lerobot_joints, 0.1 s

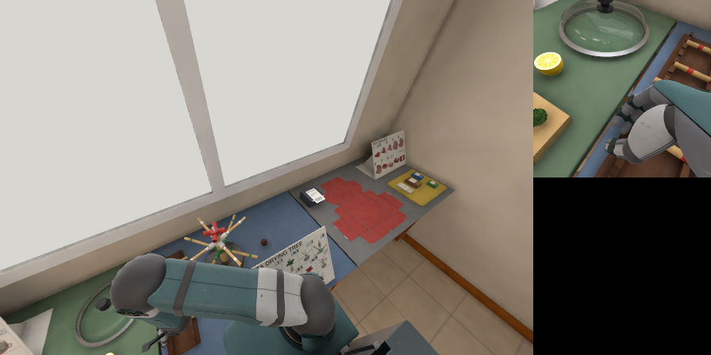R joints -60 66 112 -28 63, 278 444 38, -38 41 -83, 93 17 -34, 18, tips 15 30 125, 24 63 125, 6 63 125. Torso joints 768. Base. Camera 13 133 966, 65 -35 -67, -48 -88 0
{"j1.pos": -59.6, "j2.pos": 65.9, "j3.pos": 111.6, "j4.pos": -27.5, "j5.pos": 62.7, "grip.pos": 19, "thumb_x.pos": 15.4, "thumb_y.pos": 30.2, "thumb_z.pos": 124.5, "index_x.pos": 23.8, "index_y.pos": 63.2, "index_z.pos": 125.0, "middle_x.pos": 6.2, "middle_y.pos": 63.3, "middle_z.pos": 125.3, "t1.pos": 767.6, "forward.pos": 0.0, "left.pos": 0.0, "turn_left.pos": 0.0}

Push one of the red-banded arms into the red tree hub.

{"j1.pos": -58.7, "j2.pos": 65.6, "j3.pos": 113.7, "j4.pos": -29.4, "j5.pos": 62.6, "grip.pos": 19, "thumb_x.pos": 15.5, "thumb_y.pos": 30.0, "thumb_z.pos": 124.6, "index_x.pos": 23.3, "index_y.pos": 62.4, "index_z.pos": 124.4, "middle_x.pos": 6.2, "middle_y.pos": 63.2, "middle_z.pos": 125.4, "t1.pos": 767.6, "forward.pos": -0.1, "left.pos": 0.0, "turn_left.pos": 0.0}
